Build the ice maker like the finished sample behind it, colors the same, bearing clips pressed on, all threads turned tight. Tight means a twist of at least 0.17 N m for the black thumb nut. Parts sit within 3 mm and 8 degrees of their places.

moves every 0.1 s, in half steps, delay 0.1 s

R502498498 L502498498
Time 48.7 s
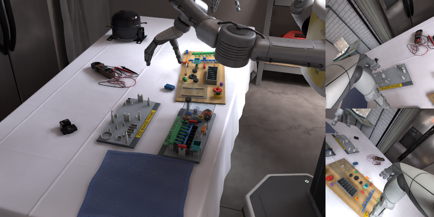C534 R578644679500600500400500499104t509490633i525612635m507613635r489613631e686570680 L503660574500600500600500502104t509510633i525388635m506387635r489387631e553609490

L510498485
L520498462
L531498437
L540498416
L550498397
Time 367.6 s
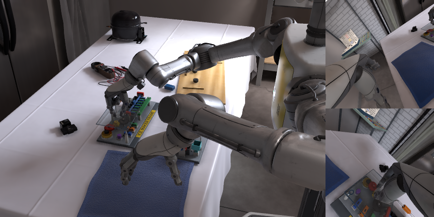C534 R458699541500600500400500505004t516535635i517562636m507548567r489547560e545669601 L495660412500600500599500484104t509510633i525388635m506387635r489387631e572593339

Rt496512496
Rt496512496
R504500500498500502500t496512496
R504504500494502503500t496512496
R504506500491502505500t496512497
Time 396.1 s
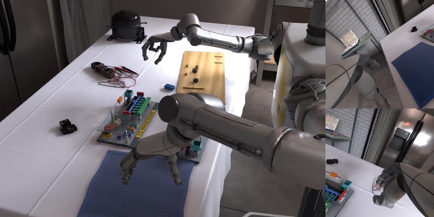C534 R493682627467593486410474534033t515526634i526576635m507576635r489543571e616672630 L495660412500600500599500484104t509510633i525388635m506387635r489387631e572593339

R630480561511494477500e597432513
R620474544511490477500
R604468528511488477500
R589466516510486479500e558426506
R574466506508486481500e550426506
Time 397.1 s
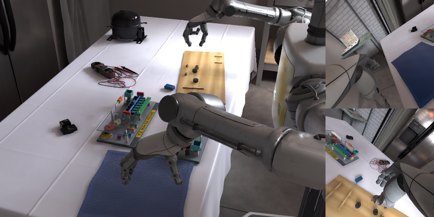C534 R540671642498600499401498515033t515526634i526576635m507576635r489543571e652643632 L495660412500600500599500484104t509510633i525388635m506387635r489387631e571593339

R506494497
hold
hold
hold
R502524498t500501500i500499500m500499500
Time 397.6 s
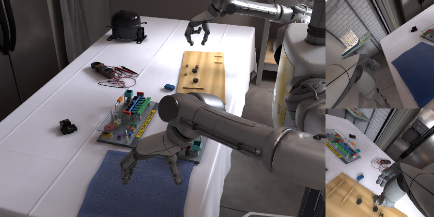C534 R542670642500600500401500514033t515526634i526576635m507576635r489543571e652641632 L495660412500600500599500484104t509510633i525388635m506387635r489387631e571593339

R502552498498500500500t500507499i500496499m500497499r500500499
R502580498t500502500i500499500m500499500r500501500
R502596500t500507498i500496499m500497499r500500499
R502608498t500497501i500501501m500500501r500500501
R502608498
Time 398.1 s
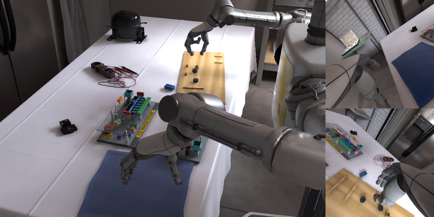C534 R542685642501600499401501514027t515530634i526573635m507574635r489544571e654646630 L495660412500600500599500484104t509510633i525388635m506387635r489387631e571593339

R502596498t499496501
R502580498
R502560498
R500544498
R502524498
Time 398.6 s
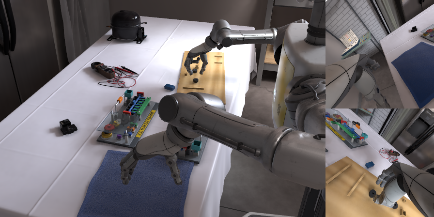C534 R542709642500600499401501514030t515527634i526574636m507574636r489543572e654658627 L495660413500600500599500484104t509510633i525388635m506387635r489387631e571593339

hold
hold
hold
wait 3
R502504500
R502510500
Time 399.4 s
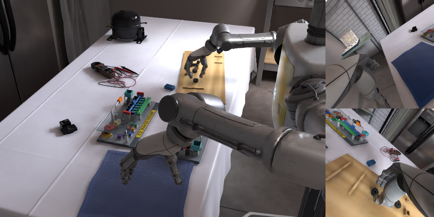C534 R542712642500600499401500514030t515527634i526574636m507574636r489543572e654660626 L495660412500600500599500484104t509510633i525388635m506387635r489387631e571593339

R502516500502500502500
R502518500
R502516498
R502512498
R502508500
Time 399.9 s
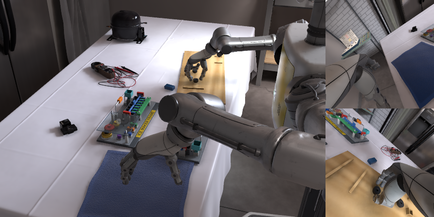C534 R542716642500600500401500514030t515527634i526574636m507574636r489543572e654663625 L495660412500600500599500484104t509510633i525388635m506387635r489387631e571593339

R500506500
hold
R502500498
hold
hold
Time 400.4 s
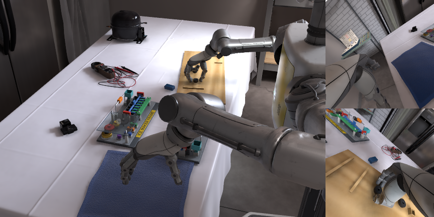C534 R542718642499600500401499514030t515527634i526574636m507574636r489543572e654664624 L495660412500600500599500484104t509510633i525388635m506387635r489387631e571593339

Rt500502500i500496500m500498500
Rt501505500i500493500m500494500
Rt501505500
Rt501505500i500493499m500494499
Rt501504500i500493499m500494499
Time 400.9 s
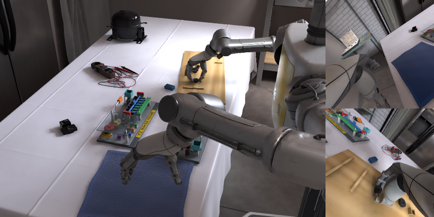C534 R542718642499600500401499514021t515532634i526568636m507568636r489543572e654664624 L495660412500600500599500484104t509510633i525388635m506387635r489387631e571593339

Rt500499500i500498500m500494500
Rt500503499i499498499m500499500
Rt501509498i499497499m499499499r500500498
Rt502516496i499494498m499497497r500500497
Rt501512497i499495499r500500497
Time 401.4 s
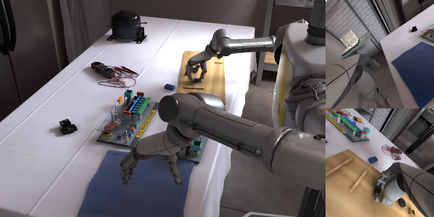C534 R542718642500600500401499514018t515532634i526566636m507566635r489543571e654664624 L495660412500600500599500484104t509510633i525388635m506387635r489387631e571593339

Rt501511497i499493498m500495498r500500497
Rt501510498r500500497
Rt501510497r500500497
Rt501511497r500500497
Rt501512497i499493498r500501497
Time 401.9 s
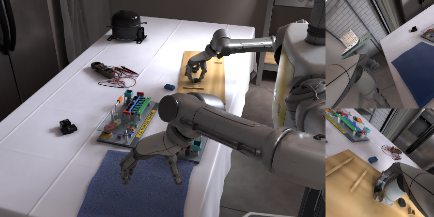C534 R542718642499600500401499514017t516533634i526566636m507566635r489543566e654664624 L495660412500600500599500484104t509510633i525388635m506387635r489387631e571593339

R502496500t501512497m500495498r500501497
R502484500t501512497i498492498r500501497
R500468498500498500500t501512497
R497446494500490500500t501513496r500501498
R491432489500482500500t501513496i499492497
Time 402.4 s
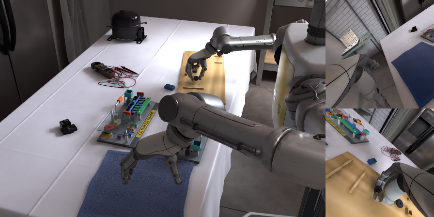C534 R542714642499600500401499512017t516533634i526566636m507566635r489545562e654662625 L495660413500600500599500484104t509510633i525388635m506387635r489387631e571593339

R475420475500476500500t501514496i499491497m500494498r500502499
R456416459500470500500t501514496
R436422441500466500500t501514496
R422436425498464500500t501514496
R413452416498462502500t500514496
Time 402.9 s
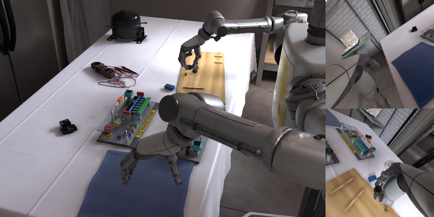C534 R531694632499600501401500487016t516533634i526566636m507566635r489547560e646647633 L495660412500600500599500484104t509510633i525388635m506387635r489387631e571593339

R411464414498462502500t500514496
R409476411500462502500t500514496
R407482411500462502500t500514496e378526508
R403488411498462502500t500514496
R404494409498462502500t500514496
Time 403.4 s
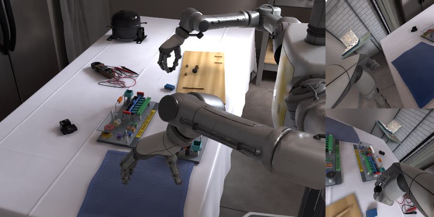C534 R507687610500600500411500455016t516533634i526566636m507566635r489547560e618642639 L495660412500600500599500484104t509510633i525388635m506387635r489387631e571593339

R404496407498464504500t500514496
R404498407498464504500t500514496
R406498409498462502500t500514496
R406498409500462502500t500514496
R406496409500462502500t500514496
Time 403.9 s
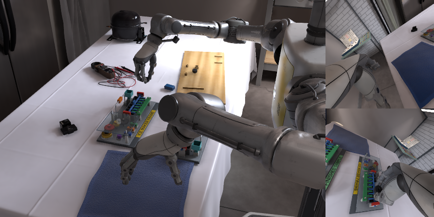C534 R482687586500600498431499428016t516533634i526566636m507566635r489547560e583654633 L495660412500600500599500484104t509510633i525388635m506387635r489387631e571593339

R408496409500464502500t500514496
R409498411498464504500t500514496
R413500416498466504500t500514496
R424510427500470502500t500514496
R438522441500474502500t500514496
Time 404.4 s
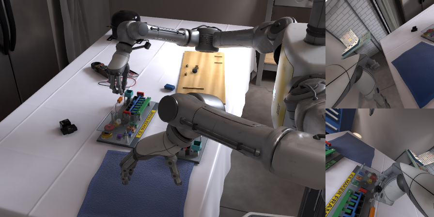C534 R458687564499600497458497409016t516533634i526566636m507566635r489547560e551656614 L495660412500600500599500484104t509510633i525388635m506387635r489387631e572593339

R462540464500482502500t500514496
R484550484500488502500t500514496
R498546500t500514496
R504534502t500514496
R504516502t500514496
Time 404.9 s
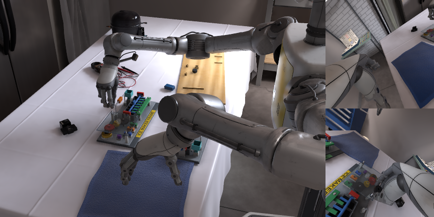C534 R450698557499600497470497405016t516533634i526566636m507566635r489547560e539658602 L495660412500600500599500484104t509510633i525388635m506387635r489387631e572593339

Rt500514496
Rt500514496
Rt500514496
Rt500514496i498491497
Rt500514496
Rt500514496
Rt500514496
Rt500514496
Rt500514496
R502500502t500514496
R502504502t500514496
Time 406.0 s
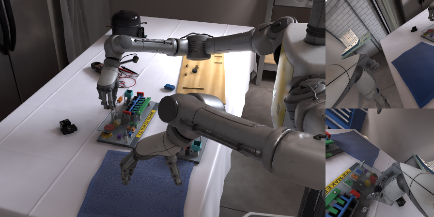C534 R451699557499600497469497405016t516533634i526565636m507566635r489547560e540659602 L495660412500600500599500484104t509510633i525388635m506387635r489387631e572593339

R502508502t500514496
R502510502t500514496
R502510502t500514496
R504510500t500514496
R504510500t500514496
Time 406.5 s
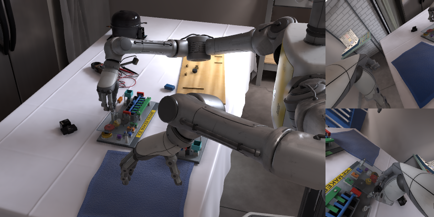C534 R450702557499600497469497405016t516533634i526565636m507566635r489547560e540660602 L495660412500600500599500484104t509510633i525388635m506387635r489387631e572593339

R502510500t500514496
R502510500t500514496
R502510500t500514496
R502508502t500514496
R502504502t500514496
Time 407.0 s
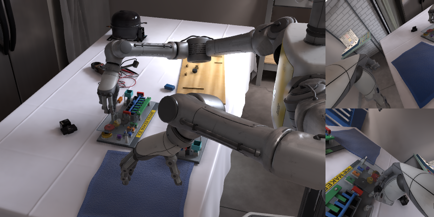C534 R450705557499600497469497405016t516533634i526565636m507566635r489547560e540662601 L495660412500600500599500484104t509510633i525388635m506387635r489387631e572593339

Rt500514496
Rt500514496
Rt500514496
Rt500514496
Rt500512497i498492498
Rt500505499i499497499m500498499
Rt500499500i500501500m500501500
hold
Rt500499500m500501500
Rt500499500i500501500m500501500
Rt500498500i500502500m500502500
Rt499494500i500507500m500507500r500499502
Rt499495500r500498505
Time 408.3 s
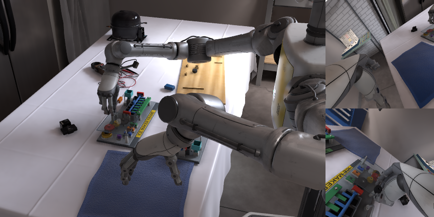C534 R450705557499600497469497405022t515530634i526569636m507569635r489547560e540662601 L495660412500600500599500484104t509510633i525388635m506387635r489387631e572593339

Rt500498500m500504500r500499506
Ri499501500r500499506
Rr500499506
Ri499499499
R502498500504500500500r500499503
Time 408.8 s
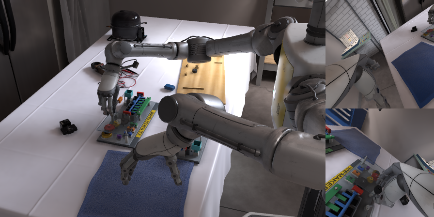C534 R450705557499600497469497405030t515527634i526574636m507574635r489544569e541662601 L495660412500600500599500484104t509510633i525388635m506387635r489387631e572593339

R502500500506500499500
R505500507
R506500515
R496500520
R480498516
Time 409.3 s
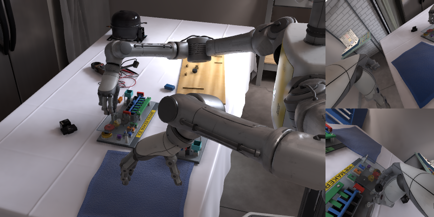C534 R451706559500600500469500405030t515528634i525575635m507574636r489544571e541661601 L495660412500600500599500484104t509510633i525388635m506387635r489387631e572593339

R475498521
R481500528i500496500
R487498529
R488498519502500500500i500493499
R489498477i499493499
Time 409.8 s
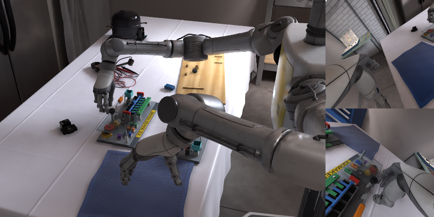C534 R445706564500600499469500405031t515528634i526576636m507574636r489544571e537659598 L495660412500600500599500484104t509510633i525388635m506387635r489387631e572593339

R490498428
R502498430i500501500
R514498463i500502500
R524498503
R528498517i500501500
